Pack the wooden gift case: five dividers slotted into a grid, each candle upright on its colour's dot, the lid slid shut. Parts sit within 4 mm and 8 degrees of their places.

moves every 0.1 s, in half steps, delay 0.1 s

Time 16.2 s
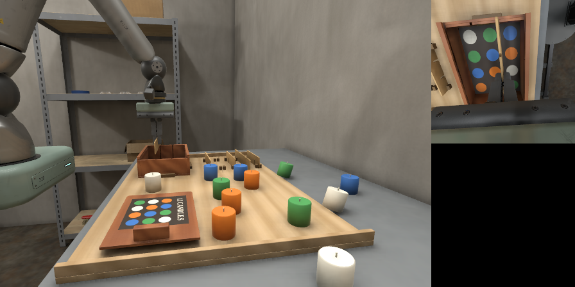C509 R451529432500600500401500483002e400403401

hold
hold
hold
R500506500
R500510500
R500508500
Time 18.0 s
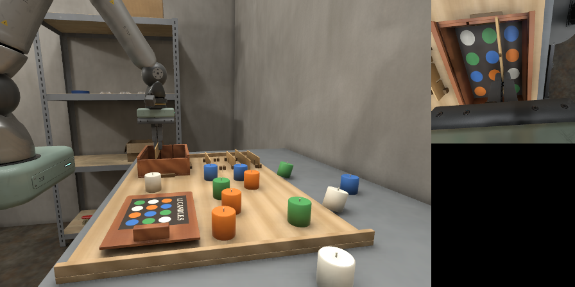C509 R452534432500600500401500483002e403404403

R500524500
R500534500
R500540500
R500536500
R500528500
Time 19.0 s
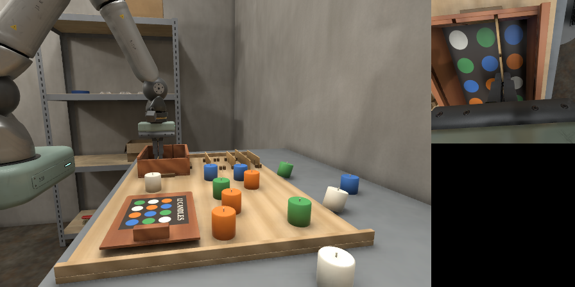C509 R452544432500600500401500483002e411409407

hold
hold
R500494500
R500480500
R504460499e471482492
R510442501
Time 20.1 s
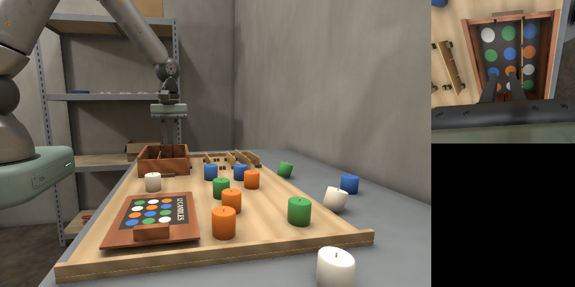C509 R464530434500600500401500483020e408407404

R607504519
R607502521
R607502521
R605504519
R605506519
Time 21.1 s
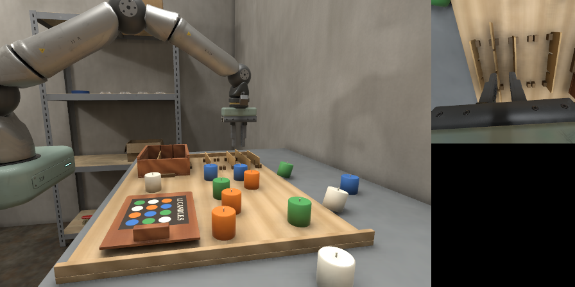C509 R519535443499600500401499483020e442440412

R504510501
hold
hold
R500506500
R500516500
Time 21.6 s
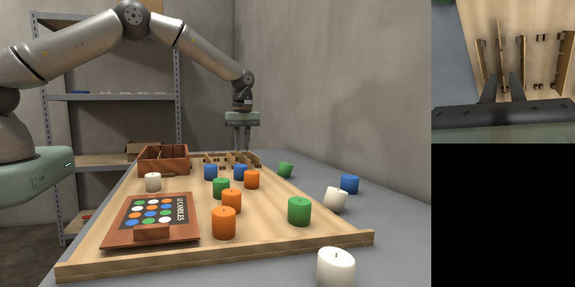C509 R521537444500600500401500483020e444443413

R500528502
R500536502e505516511
R498532502
R498522500
hold
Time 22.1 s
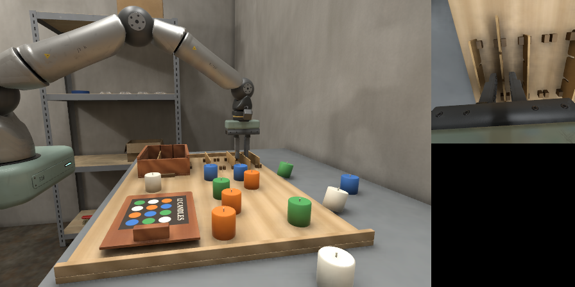C509 R521545444500600500401500483020e445446415

hold
R500500500500500500480
hold
hold
hold
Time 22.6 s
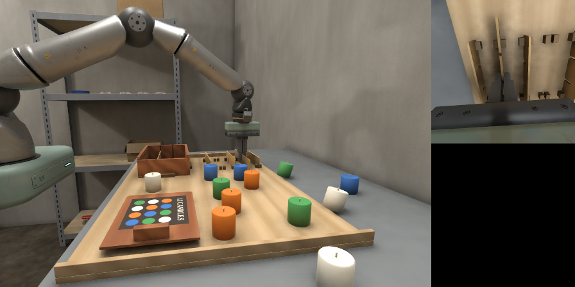C509 R521546444500600500401500483002e446447415

hold
hold
R500490500
R500476500
R500458500
R496446499
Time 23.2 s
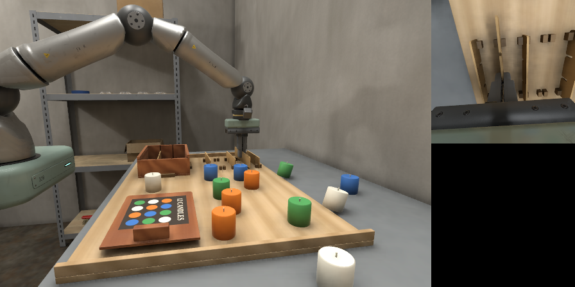C509 R521542444500600500401500483002e445445414

R479436497
R459438493
R432452488
R411468483
R401484480
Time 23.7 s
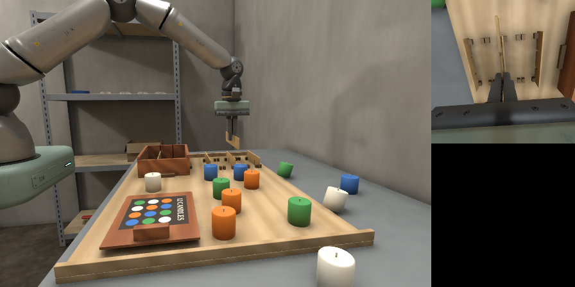C509 R510528442500600500401501483002e436431412

R399494482
R399500482
R399500482
R399500481
R401502482
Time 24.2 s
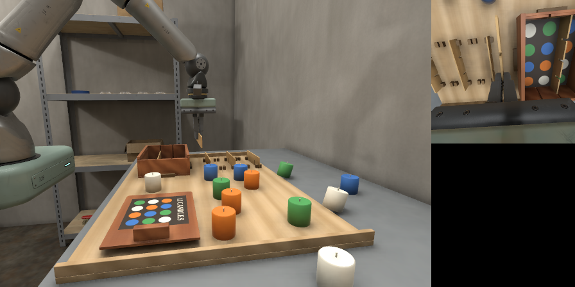C509 R482526437501600500401501483002e418414407

R413504485
R430508489
R457510491
R479512497
hold
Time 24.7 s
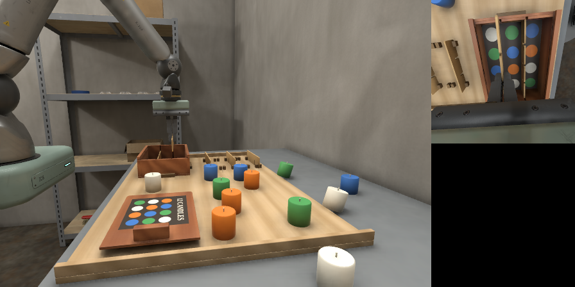C509 R463528434500600500401500483002e406406403

R500504500
hold
R500502500
hold
hold
hold
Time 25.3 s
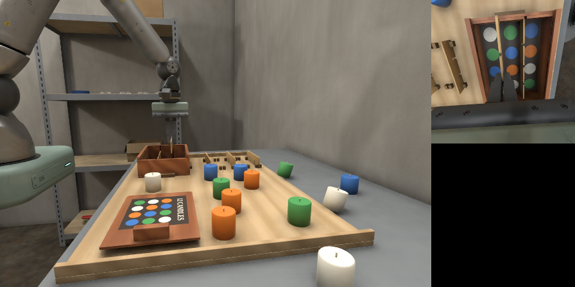C509 R463529434500600500401500483002e407406404

R500504500
R500508500
R500510500
R500508500
hold
R500502500
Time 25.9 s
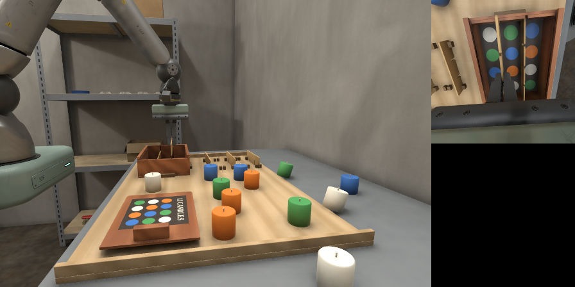C509 R463531434500600500401500483002e408407404

hold
hold
R500504500
R500508500
R500512500
R500510500e501504510
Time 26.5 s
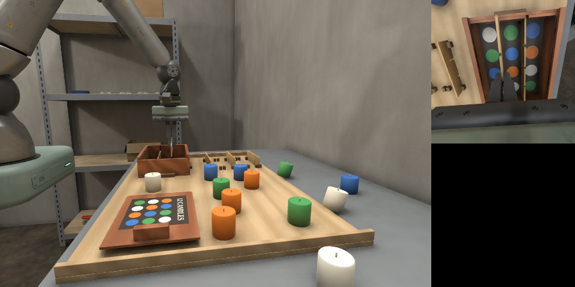C509 R463532434500600500401500483002e409407404

R500506500
R500502500
hold
hold
R500512500
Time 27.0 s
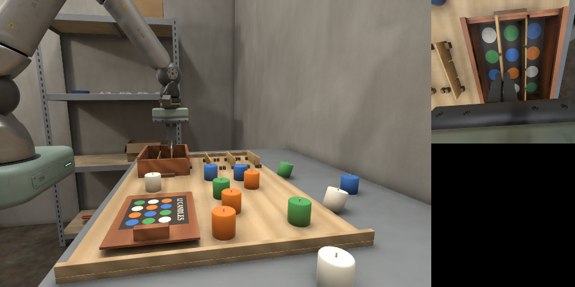C509 R463534434500600500401500483002e409408406

R500524500
R500536500
R500540500
R500536500
R500526500
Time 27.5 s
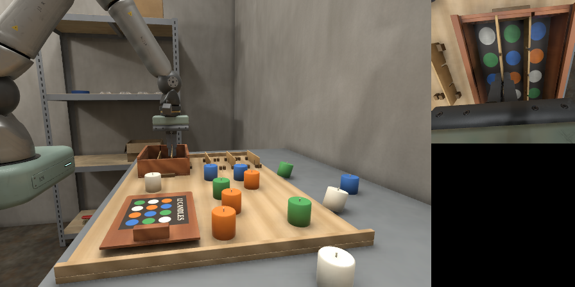C509 R463541434500600500401500483002e413411408

R500516500
hold
hold
R500500500500500500518
hold
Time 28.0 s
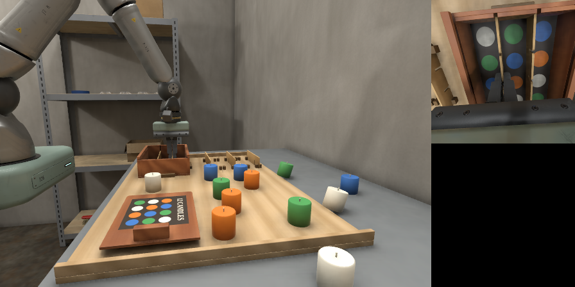C509 R463545434500600500401500483002e416413409

hold
hold
R500498500
R500488500
R500474500
R504454499
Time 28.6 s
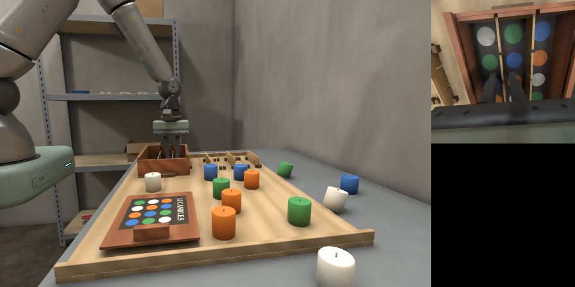C509 R463543434500600500401500483020e415412409

R514440500
R537446503
R561462504
R583484506
R594502506
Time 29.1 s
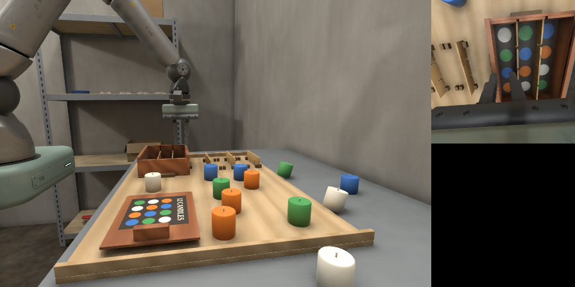C509 R473530435500600500401500483020e412409405

R590520507
R575528505
R547530502
R522526501
R506514501
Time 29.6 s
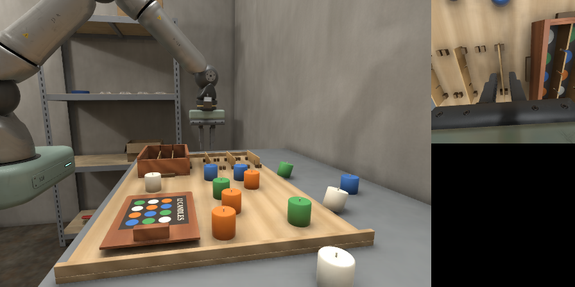C509 R492536436500600500401500483020e426420408

hold
hold
R500500500
R500502500
R500508502
R499516504
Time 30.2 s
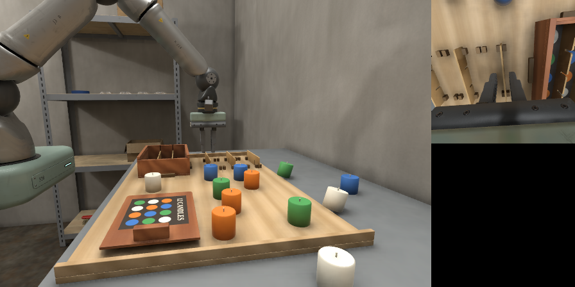C509 R492537436500600500401500483020e428421408

R499528504
R499536504
R498532502
R500520500
R500510500
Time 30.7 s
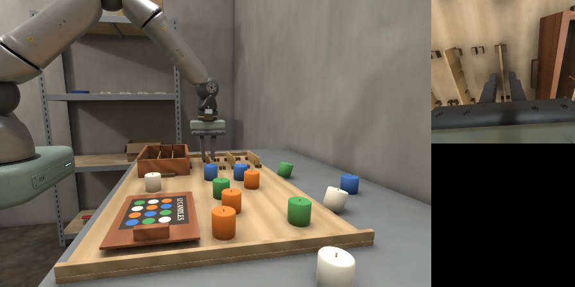C509 R492544437500600500401500483020e431425410

hold
hold
R500500500500500500480
hold
hold
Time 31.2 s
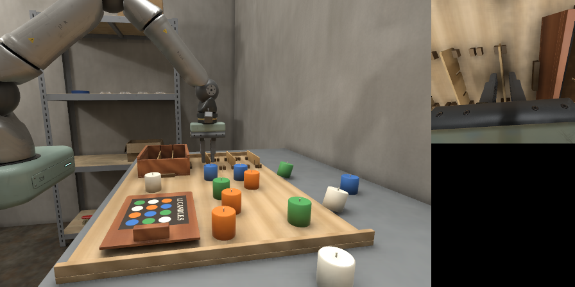C509 R492546437500600500401500483006e431425410

hold
hold
hold
R500488500
R500474500500502500500
R500462500500510500500e478482503
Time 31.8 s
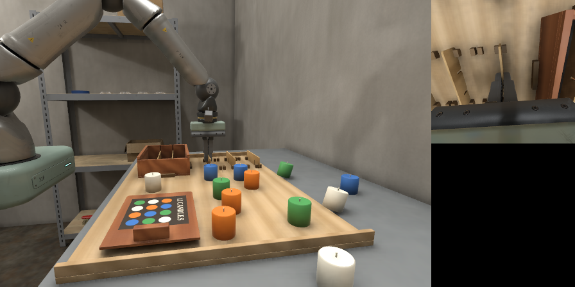C509 R492544437500600500401500484002e431425410

R498456500500520500500
R494456499500528500500
R491462493500534500500
R485468494500536500500
R481472492500538500500
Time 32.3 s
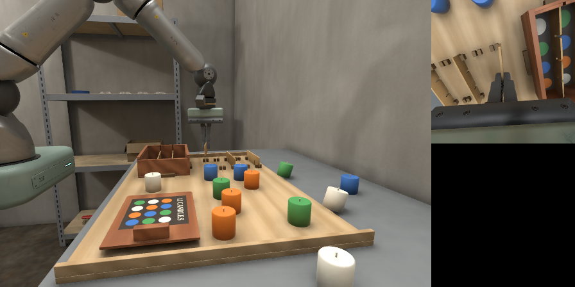C509 R490533436500600500400500508002e424419410

R476478489500538502500
R472482487500538502500
R470486488498538500500
R468488486498538500500
R468492486500538500500
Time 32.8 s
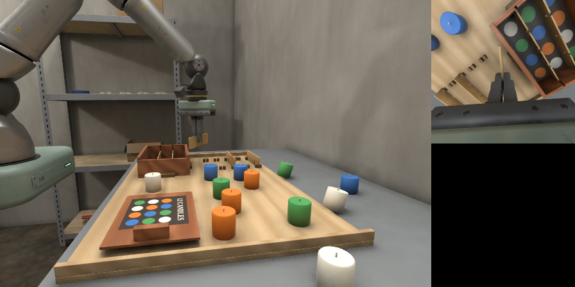C509 R483528433500600500410500543002e416414410

R468494484500538500500
R468496486500536500500
R466498486500536500500
R466500484500538500500
R468500486500538502500
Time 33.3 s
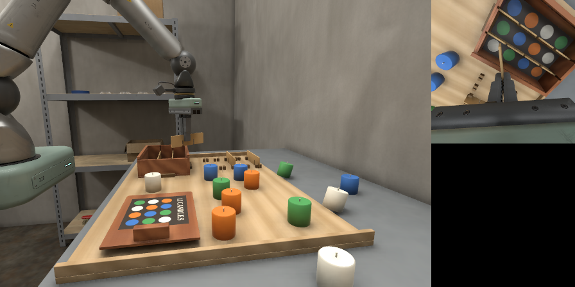C509 R474526429501600500431500572002e409409409

R468500486500538502500
R466500486500538500500
R466500484500536500500
R468502484500536500500
R466504484500538500500
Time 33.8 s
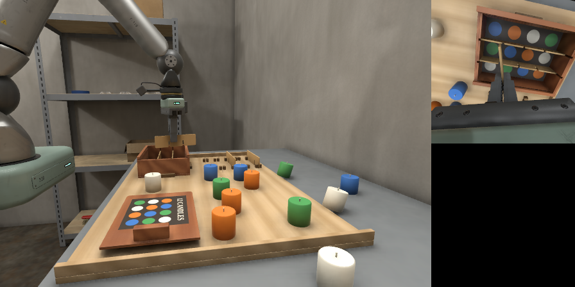C509 R465527425500600500461500592002e402405408

R464506486498536500500
R472508487498524500500
R481512490500512500500
R489510495
R496506499
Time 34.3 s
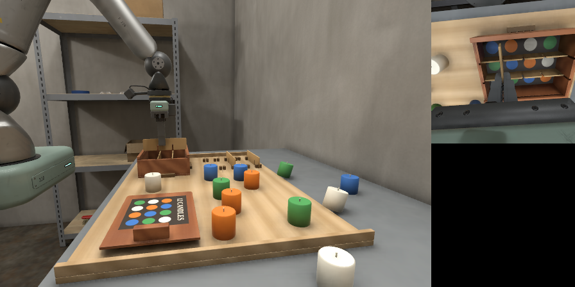C509 R457529422500600500483500599002e398403407

hold
R502502500
hold
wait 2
R498500500
R498502500
